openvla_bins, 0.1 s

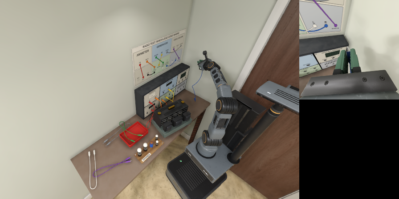R 428 -315 1238, -24 -42 87, 85 -52 -2, 11. Base. Camera 1039, 1 -73 -68

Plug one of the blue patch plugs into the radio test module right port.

123 151 135 113 126 125 0 128 128 128
